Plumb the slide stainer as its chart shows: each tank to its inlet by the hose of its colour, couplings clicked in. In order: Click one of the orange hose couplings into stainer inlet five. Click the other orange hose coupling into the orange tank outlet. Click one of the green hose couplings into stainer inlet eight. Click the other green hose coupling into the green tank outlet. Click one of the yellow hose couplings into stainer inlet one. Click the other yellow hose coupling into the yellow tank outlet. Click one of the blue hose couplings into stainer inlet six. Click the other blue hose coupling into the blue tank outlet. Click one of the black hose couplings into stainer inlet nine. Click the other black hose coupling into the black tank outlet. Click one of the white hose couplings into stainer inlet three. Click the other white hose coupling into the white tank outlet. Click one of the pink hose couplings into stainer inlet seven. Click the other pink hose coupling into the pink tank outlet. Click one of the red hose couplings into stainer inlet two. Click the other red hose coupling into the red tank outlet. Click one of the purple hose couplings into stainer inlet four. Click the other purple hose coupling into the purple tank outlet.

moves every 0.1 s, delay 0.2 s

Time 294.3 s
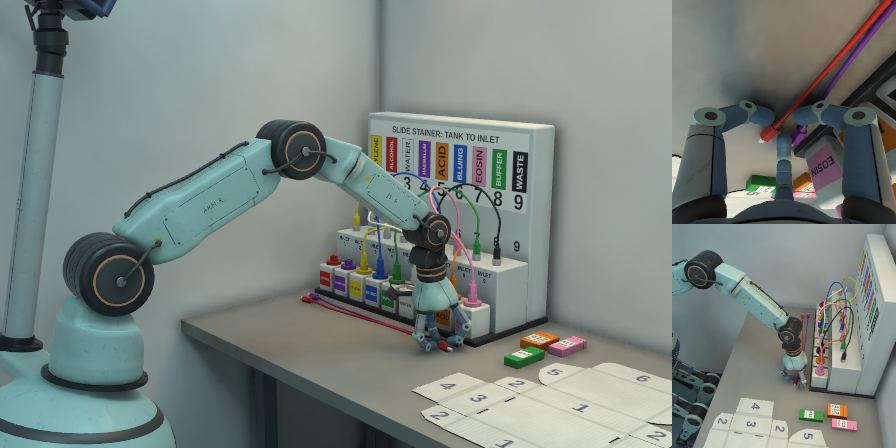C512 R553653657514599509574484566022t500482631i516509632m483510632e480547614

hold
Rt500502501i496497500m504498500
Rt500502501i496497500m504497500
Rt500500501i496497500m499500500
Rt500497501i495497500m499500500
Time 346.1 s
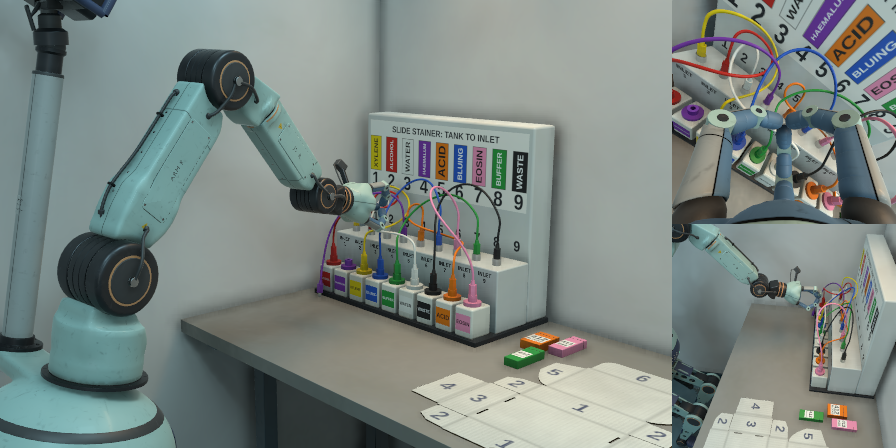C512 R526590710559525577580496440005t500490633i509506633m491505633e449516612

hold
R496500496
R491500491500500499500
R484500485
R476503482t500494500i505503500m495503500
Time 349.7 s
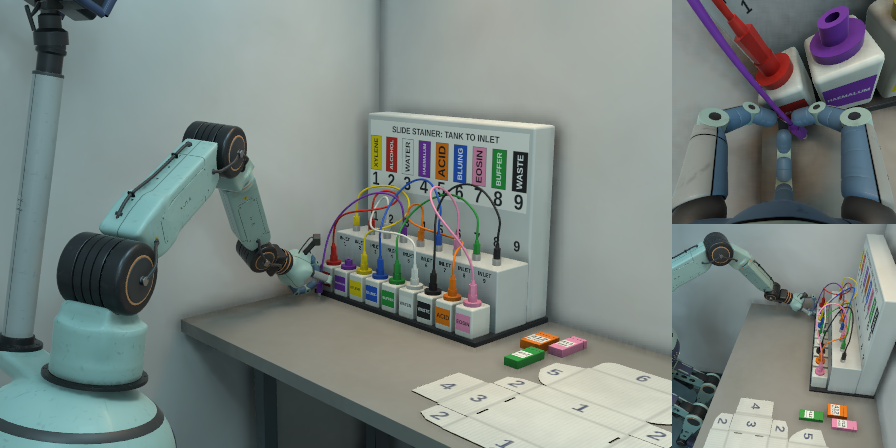C512 R490643750555545570513578439015t500485632i514508633m486508633e442551649

Rt500501499i495497497m505498496
Rt500504497i491495494m510495493
Rt500507497i488493492m513493492
Rt500505498i490495494m509496495
Rt500503499i493496496m505500498
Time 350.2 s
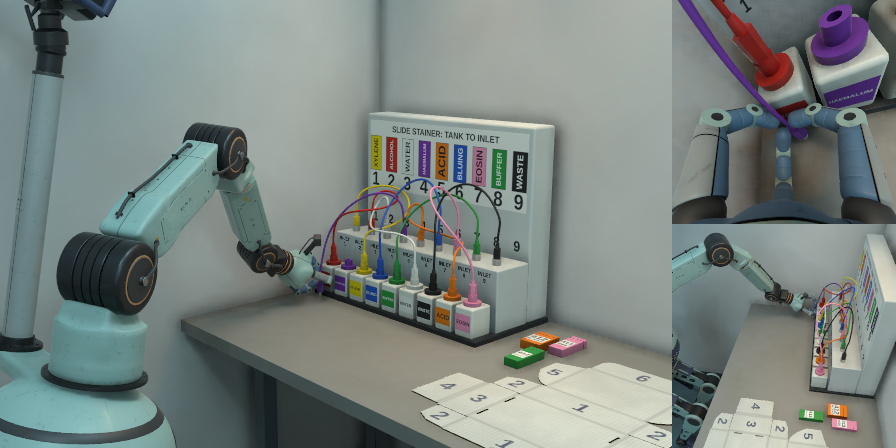C512 R491643751555545570513578439006t500488630i511506632m492503629e442551649

Rt500504499i492495495m505501499
Rt500505498i490494494m506500498
R499500499t500507496i487492491m509498495
R497496496t500513491i480488483m516494487
R494490493500502500500t500515488i478486478m519492483
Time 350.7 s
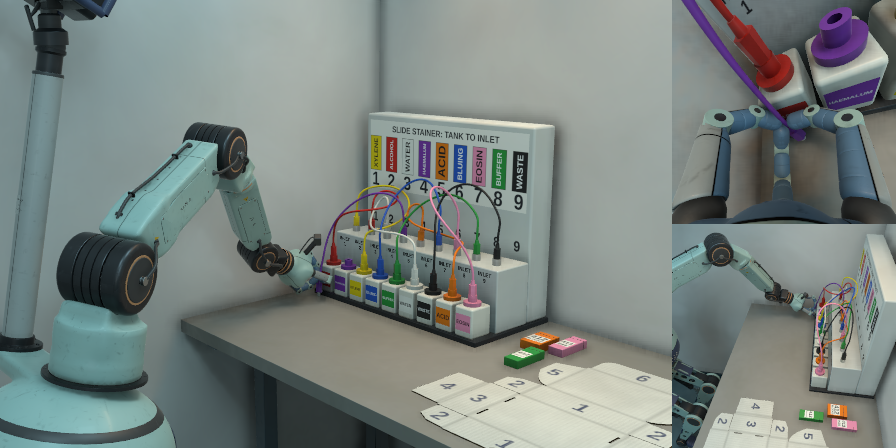C512 R490642750555545570513578439004t500489631i510506632m493501629e442551649

R491481489501503500500t500511493i482488483m516495488
R491472486502504500500t500507497i486490489m512498493
R494462485503506500500t500504498i489492492m509500496
R499453485504507499500t500506497i488491490m510499494
R510453486504507498500t500508495i485489487m513497491
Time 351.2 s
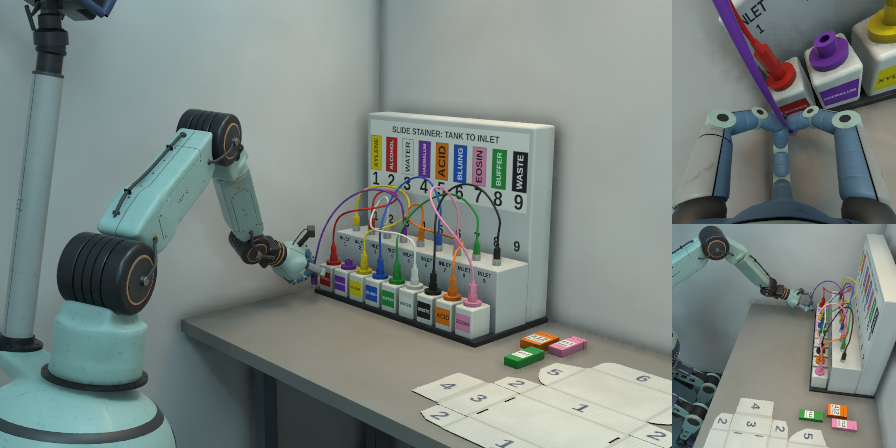C512 R487633745558544568510580440001t500492630i509507632m493500629e438540644

R522458489504507498500t500506496i487491489m511498493
R532468495504507498500
R536479499504507497500t500507496i486490489
R533497506502505497500t500505497i488491491m510499495
R527510511501503498500
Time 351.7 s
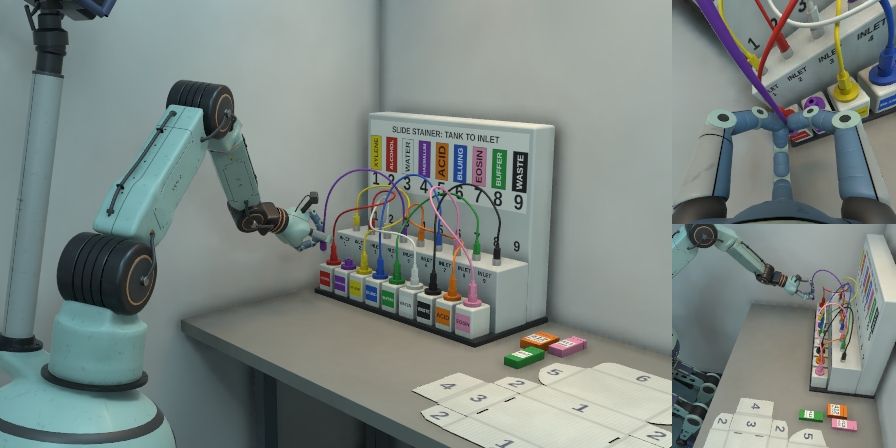C512 R499610739569536563505584446001t500492630i509507633m493500630e439531637

R518513511t500507496i487490489m511498493
R511509508500501499500t500505498i490492492m508500496
R505504504t500502499i493494495m505502498
Rt500501500i494495496m504502499
hold
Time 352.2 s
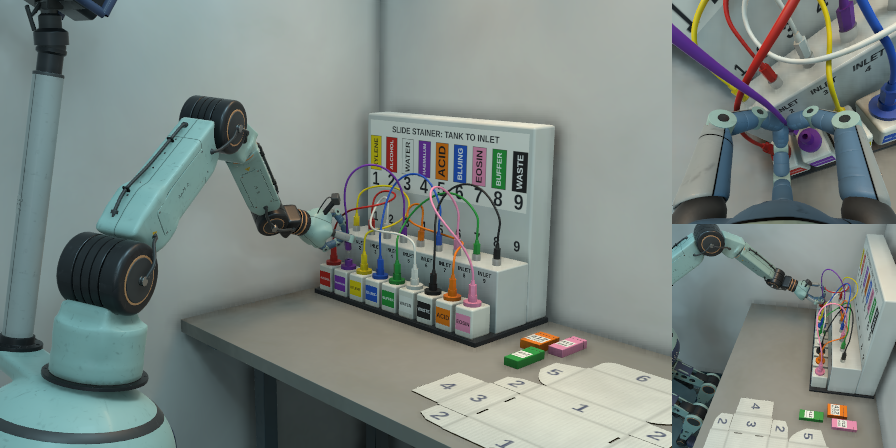C512 R508614744572534561505584446002t500491631i509507633m493500630e443539641

hold
hold
hold
hold
hold
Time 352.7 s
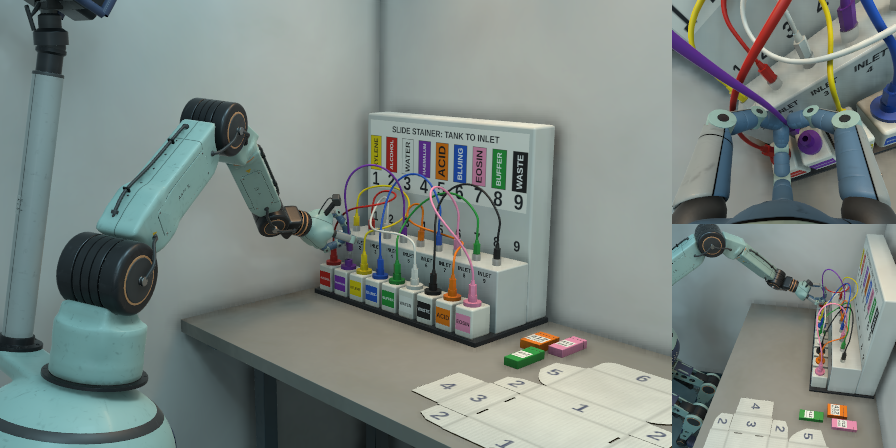C512 R508614744572534561505584447003t500490632i509507634m493501631e443539641

hold
hold
hold
hold
hold
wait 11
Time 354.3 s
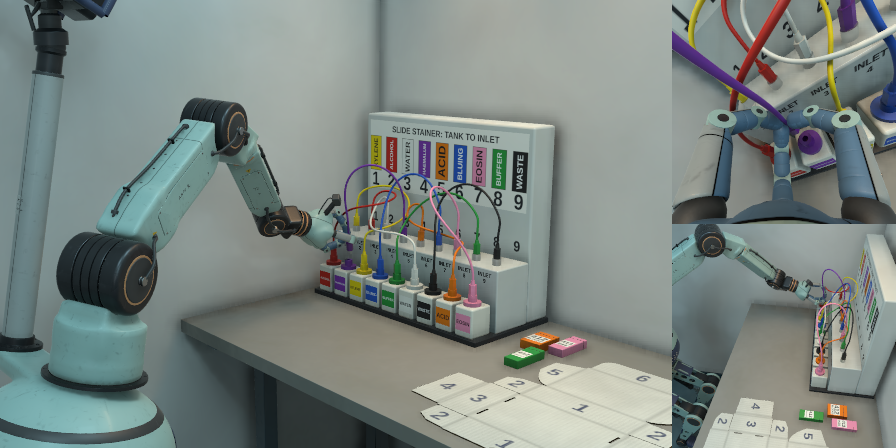C512 R508614744572534561505584447003t500490632i509507634m493501631e443539641

hold
hold
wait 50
R500500500499500500500
R500500501498500500500
R499500501497501500500
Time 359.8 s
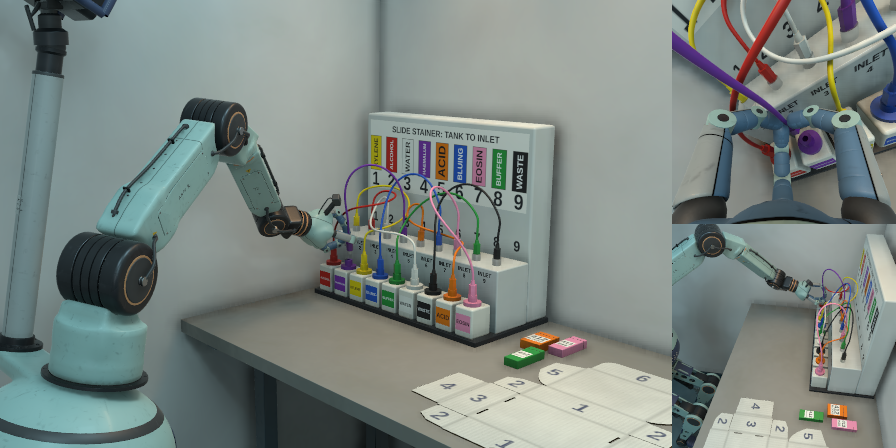C512 R508615744572534561505584446003t500490632i509507634m493501631e443539641

R499500500496501500500
R500500500496501501500
R500500500496501501500
R500500500496501500500
R500500500496500500500
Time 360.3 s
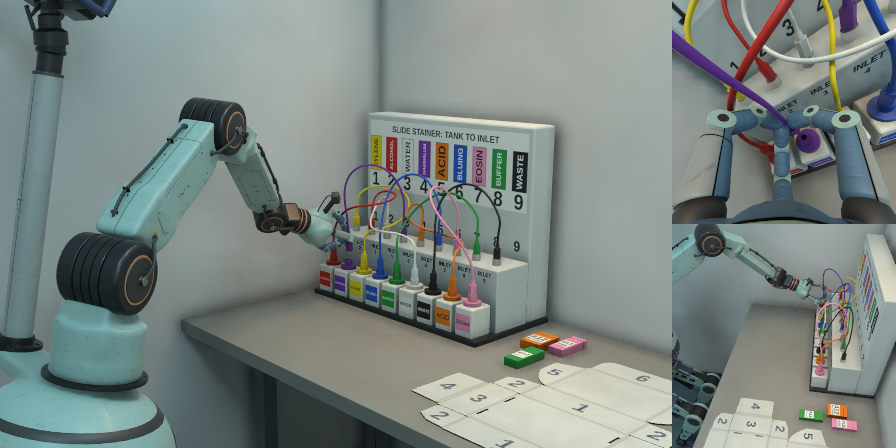C512 R508615744573539557504580440003t500490632i509507634m493501631e442539642

R500500500496500501500
R500499500497501501500
R500500500497501501500
R500500500496500501500
R500500500496500501500
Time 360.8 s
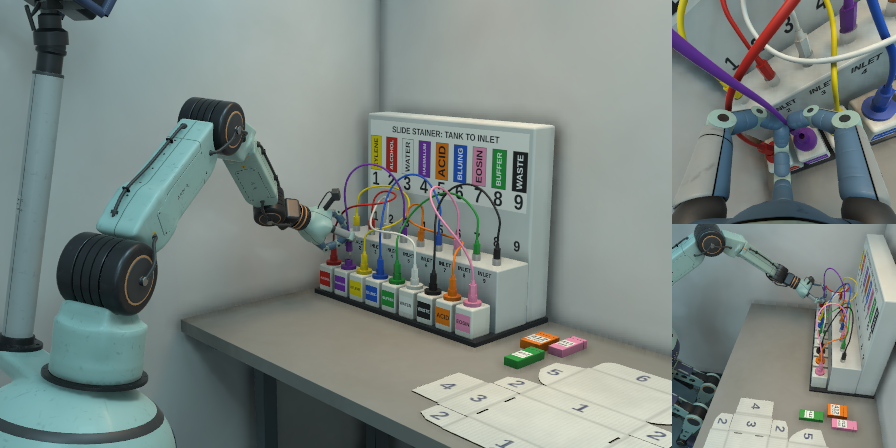C512 R508615744573543553502576435003t500490632i509507634m493501631e442539642

R500500500497500501500
R500501500497500501500
R500500500497500501500
R500500500496500501500
R500499500496499501500
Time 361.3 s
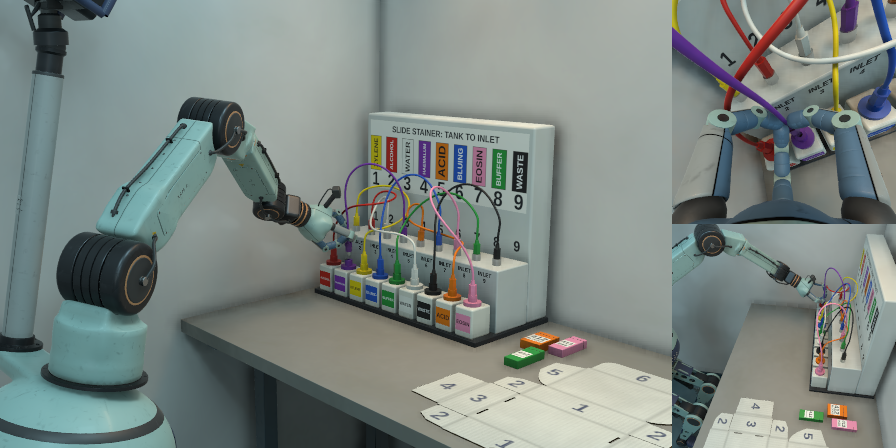C512 R508615744572548551501572431003t500490632i509507634m493501631e441539642

R500500500497499502500
R500500499497500502500
R500500500497499501500
R500500500497499501500
hold
